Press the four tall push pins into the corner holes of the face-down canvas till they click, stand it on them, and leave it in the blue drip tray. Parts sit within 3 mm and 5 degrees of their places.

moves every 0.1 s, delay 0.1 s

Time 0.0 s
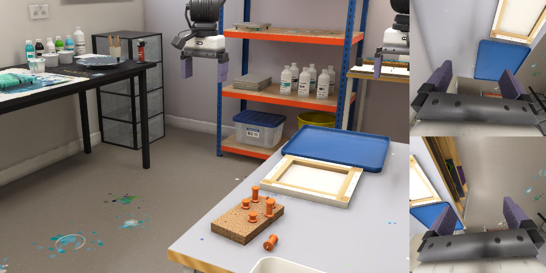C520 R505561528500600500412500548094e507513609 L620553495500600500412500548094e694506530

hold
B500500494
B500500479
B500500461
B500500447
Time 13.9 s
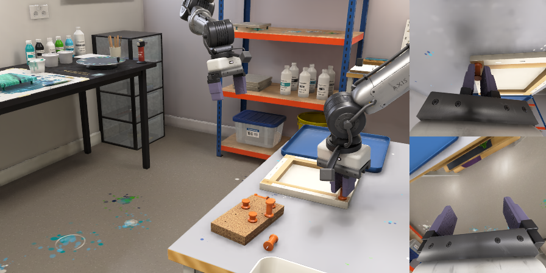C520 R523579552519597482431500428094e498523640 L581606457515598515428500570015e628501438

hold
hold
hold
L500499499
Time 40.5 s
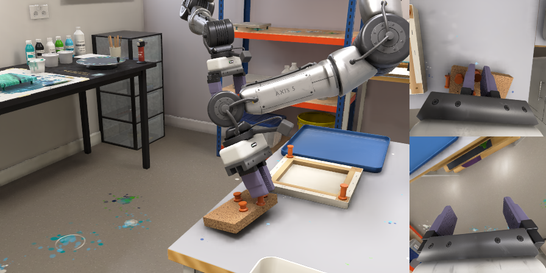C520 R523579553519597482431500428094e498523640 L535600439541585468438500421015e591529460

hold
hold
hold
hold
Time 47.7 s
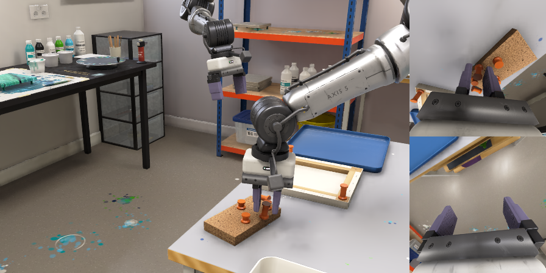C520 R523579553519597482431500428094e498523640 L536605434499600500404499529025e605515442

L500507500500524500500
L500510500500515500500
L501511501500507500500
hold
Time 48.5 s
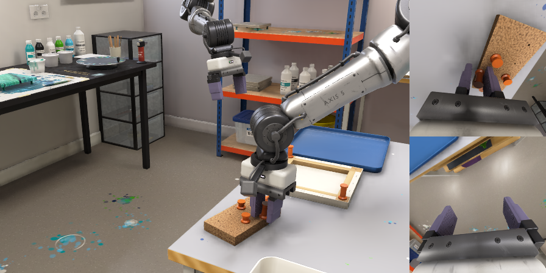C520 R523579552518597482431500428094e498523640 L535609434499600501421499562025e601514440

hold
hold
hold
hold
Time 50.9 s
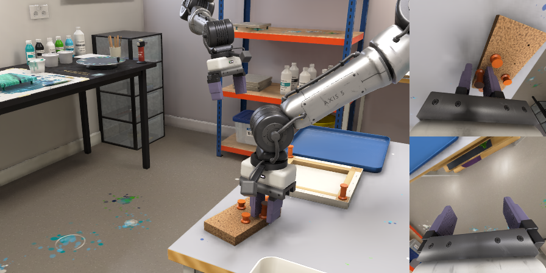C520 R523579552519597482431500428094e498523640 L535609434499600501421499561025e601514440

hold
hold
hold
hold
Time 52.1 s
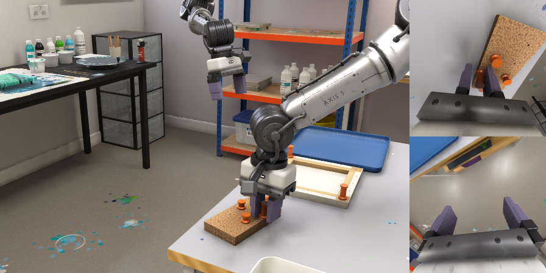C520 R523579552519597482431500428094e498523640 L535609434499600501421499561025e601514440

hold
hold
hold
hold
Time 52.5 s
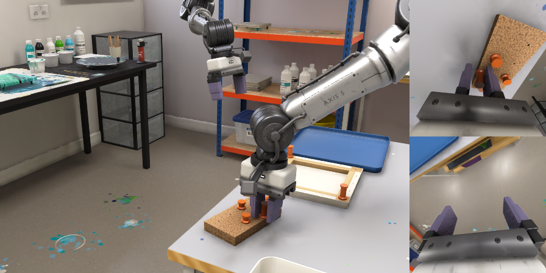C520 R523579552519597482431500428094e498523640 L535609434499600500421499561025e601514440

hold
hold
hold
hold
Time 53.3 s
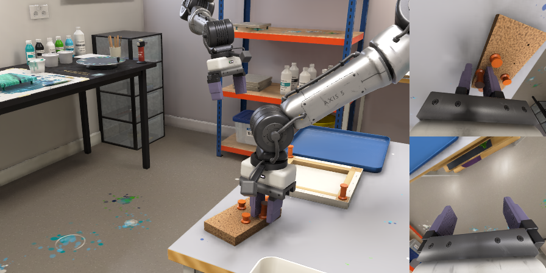C520 R523579552519597482431500428094e498523640 L535609434499600501421499561025e601514440

hold
hold
hold
hold
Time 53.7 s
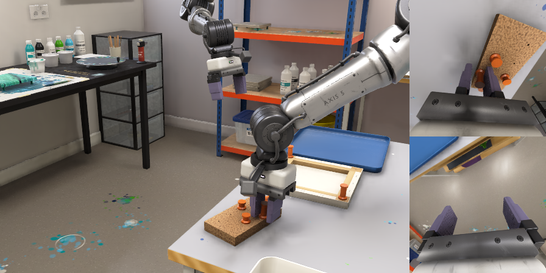C520 R523579552519597482431500428094e498523640 L535609434499600501421499561025e601514440

hold
hold
hold
hold
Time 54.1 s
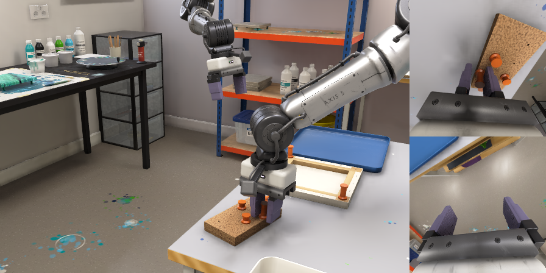C520 R523579552519597482431500428094e498523640 L535609434499600501421499561025e601514440

hold
hold
hold
hold
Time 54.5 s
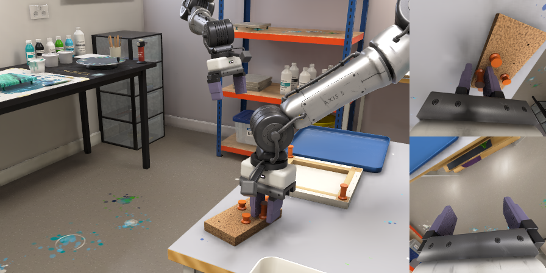C520 R523579552519597482431500428094e498523640 L535609434499600501421499561025e601514440

hold
hold
hold
hold
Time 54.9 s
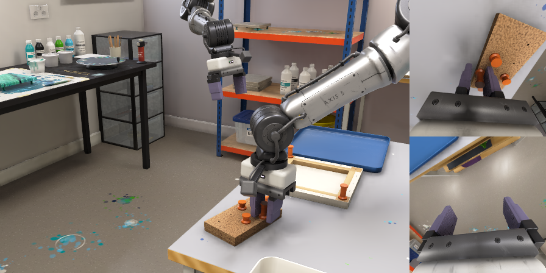C520 R523579552519597482431500428094e498523640 L535609434499600501421499561025e601514440

hold
hold
hold
hold
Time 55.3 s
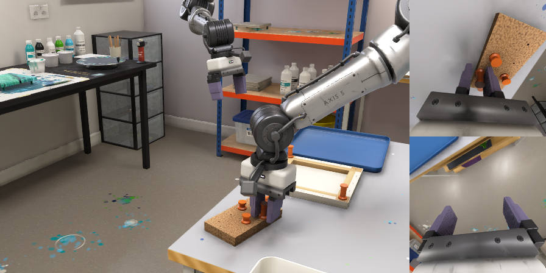C520 R523579552519597482431500428094e498523640 L535609434499600501421499561025e601514440

hold
hold
hold
L498501501500505500500
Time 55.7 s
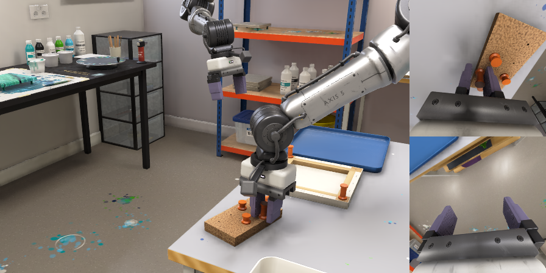C520 R523579552519597482431500428094e498523640 L535609434499600501421499561025e601514440

L496502502500510500475
L496501502500508500500
L499500501
hold
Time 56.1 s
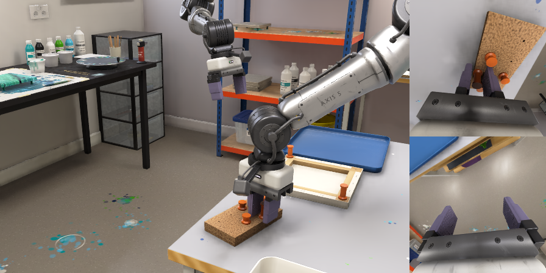C520 R523579552518597482431500428094e498523640 L534610434499600501427499568025e600515440

hold
hold
L500501500
L500503500
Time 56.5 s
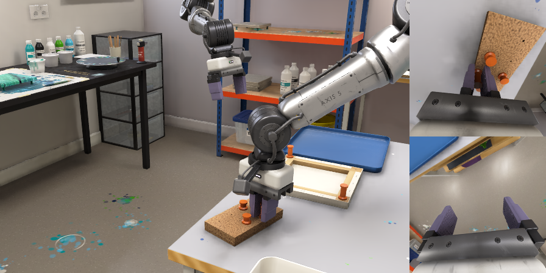C520 R523579552519597482431500428094e498523640 L534609434499600501427499569015e600515440

L500505500499500499500
L500505500495500494500
L500505501490500489500
L500504501487500487500
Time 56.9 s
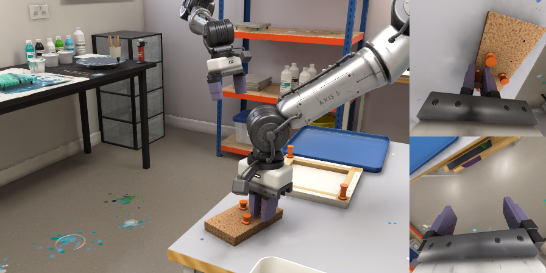C520 R523579552519597482431500428094e498523640 L534609434502600499427503568015e599515441

L500504501486500486500
L500503501486500485500
L500503501485500484500
L500505501484501484500
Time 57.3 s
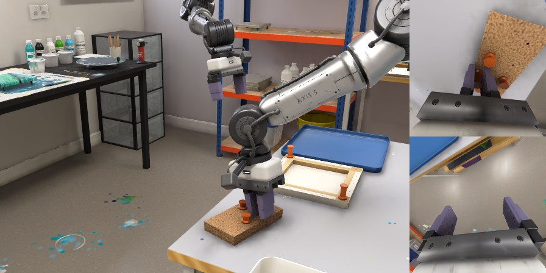C520 R524579552519597482431500428094e498523640 L534609435519597483429526566015e592518443

L501507500484501483500
L501508500483500482500
L501510500482500481500
L502512500481500480500
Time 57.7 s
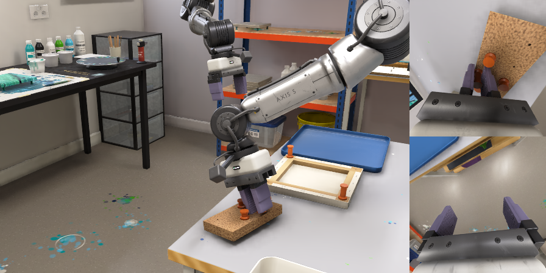C520 R524579552519597482431500428094e498523640 L533606435534588468436547561016e585520446

L499501502502500501500
L500503501506500506500
R501499500
hold
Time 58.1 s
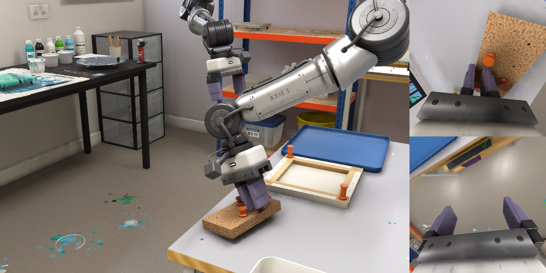C520 R523579552519597482431500428094e497523640 L533606436536587467437549561014e585521446

hold
hold
hold
hold
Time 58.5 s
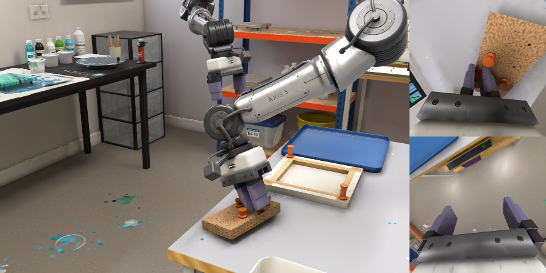C520 R523579552518597482431500428094e498523640 L532606436536587466437550560015e584521447

L502503499
L502505499
L502506498
L503506498499500499500
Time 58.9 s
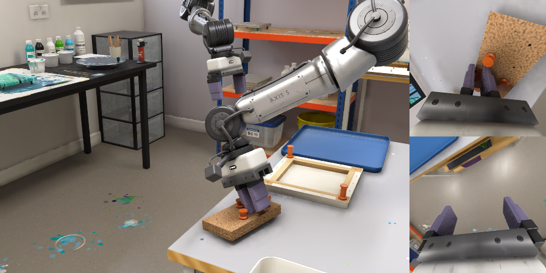C520 R523579552519597482431500428094e498523640 L533607436536587466437549560015e584521447

L503506498
L503506498498500498500
hold
L502505499497500497500
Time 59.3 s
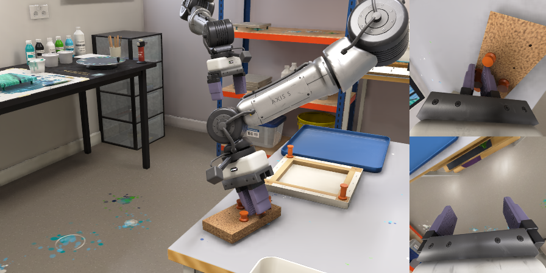C520 R523579552519597482431500428094e498523640 L533608435535587466437548560015e584521447

L502504499497500496500
L502504499497500496500
hold
L502505499496500497500
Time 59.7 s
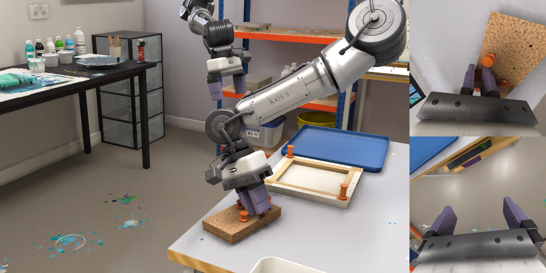C520 R523579552519597482431500428094e498523640 L533608435537587466438550560015e583521448

hold
hold
hold
hold
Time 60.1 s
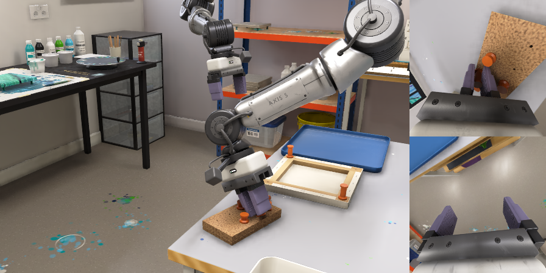C520 R523579552519597482431500428094e498523640 L533608435537586464438552559015e583522448

hold
L501503500498500497500
L500503500497500496500
L500503500495500495500
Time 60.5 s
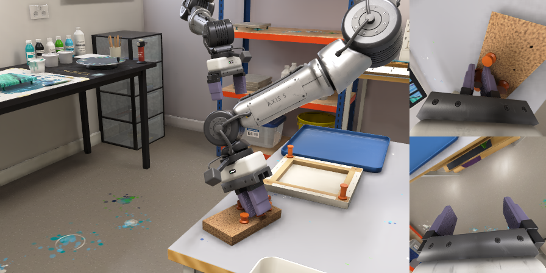C520 R523579552519597482431500428094e498523640 L533608435539585463439553558015e582522449

L500503500494500494500
L500503500493500494500
L501504500493500494500
L501504500493500494500
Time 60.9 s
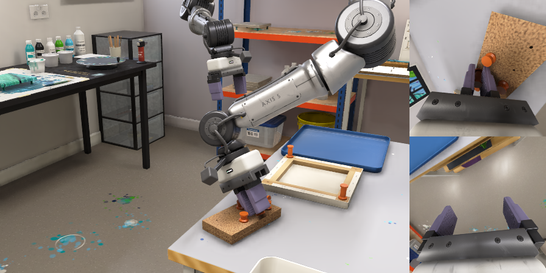C520 R523579552519597482431500428094e498523640 L533607435542581460441558556014e580522450

L501505500493500493500
hold
hold
hold
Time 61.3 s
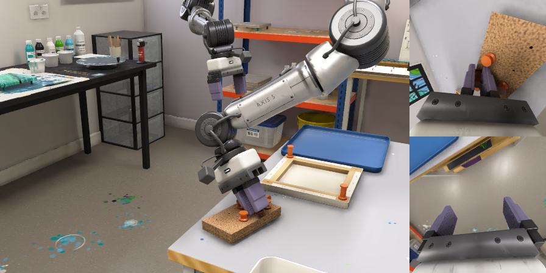C520 R523579552519597482431500428094e498523640 L532607436546577456444563553014e577523451

hold
L501505499495500495500
L501505499494500494500
L501505499493500493500
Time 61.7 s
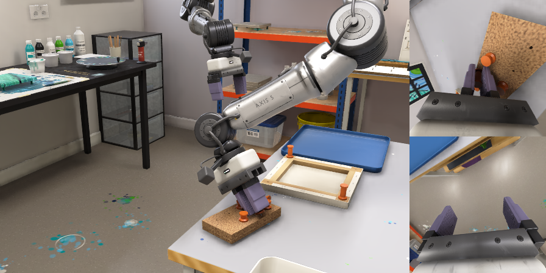C520 R524579552519597482431500428094e498523640 L532607436547576455445565552013e576523452

L501505499493500493500
L502505499493500493500
L501503500494500494500
L500503500497500497500
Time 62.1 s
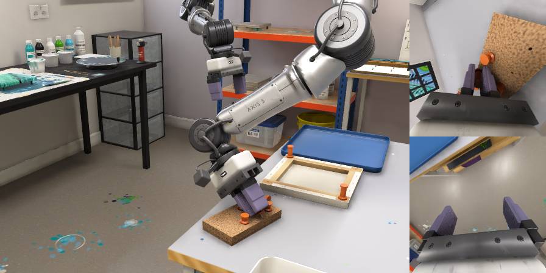C520 R523579552518597482431500428094e498523640 L532607436553568449451574547014e572525455

L500503500498500498500
L501503500499500499500
hold
hold
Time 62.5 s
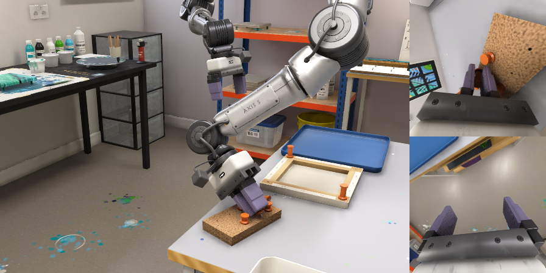C520 R523579552518597482431500428094e498523640 L532607436555565447453576545015e569525457

L501497500
L501491500
L501482500
L501476502500499500500e511492485
L503471512503495503500
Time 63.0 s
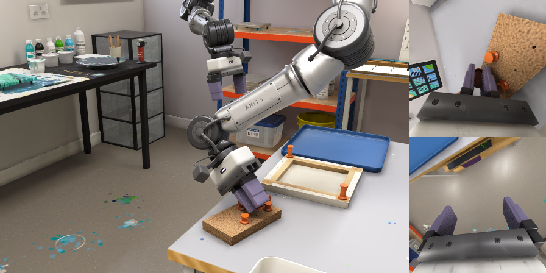C520 R523579552519597482431500428094e498523640 L533604436555565448453576545015e572524454

L507469523506489506500
L511478530509481510500
L511490532511475514500
L510500532511472516500
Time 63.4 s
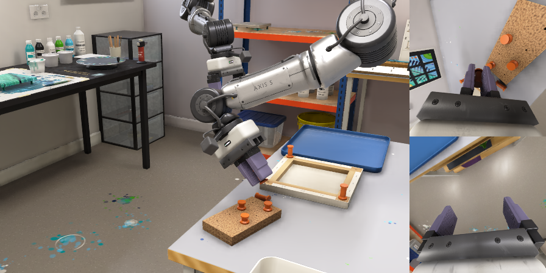C520 R523579552519597482431500428094e498523640 L535592443556573460441568543015e581522449

L509504531509472518500
L508507530507473519500
L507509529506473519500
L507511528504473519500e537504516
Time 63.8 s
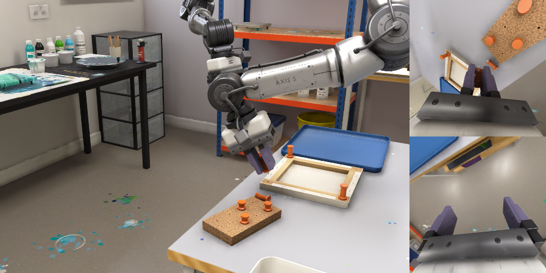C520 R523579552519597482431500428094e498523640 L538593455547587488416549525015e595525453

L506513528502473520500e538504519
L506516528500474520500
L507519526499476518500
L506519520499484511500
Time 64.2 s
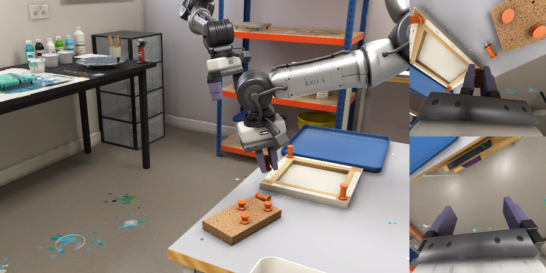C520 R523579552519597482431500428094e498523640 L541598468518598507403519486015e610527461

L504516512499493505500
L500510505
hold
hold
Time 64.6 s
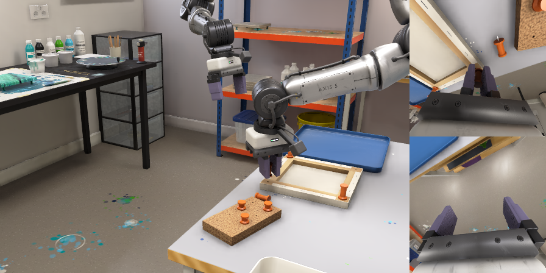C520 R523579552518597482431500428094e498523640 L543605474507599507404509472015e616529468

hold
hold
hold
L500500499
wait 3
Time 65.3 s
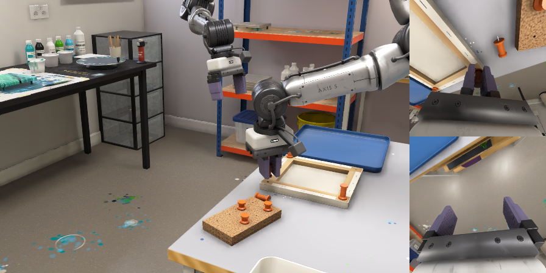C520 R523579552519597482431500428094e498523640 L543605473507599507404509472015e616529468

L501501505
L502502509499499500500
L502505510
L502507507499500500500
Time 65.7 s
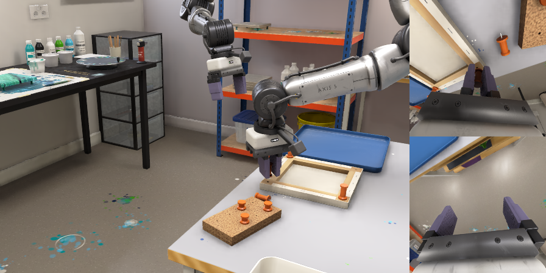C520 R523579552519597482431500428094e498523640 L543605476507600507405509471015e616529469

L501507503
L500506501
L499504500
L499502499
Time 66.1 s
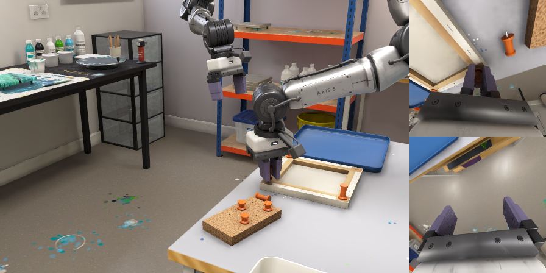C520 R523579552519597482431500428094e498523640 L544608477507600506404509472015e616530471

L501502500
hold
L502502501
L501502502
L500502502
L499502502
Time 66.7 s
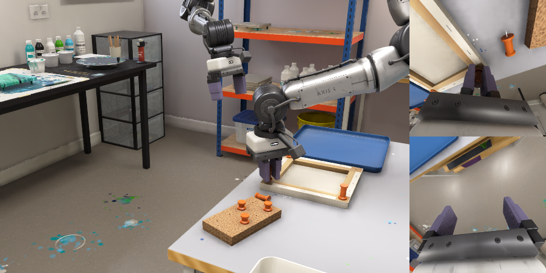C520 R523579552519597482431500428094e498523640 L544608477507600506404508472015e616530471

L499503501
L500505501
L501508501
L501512501
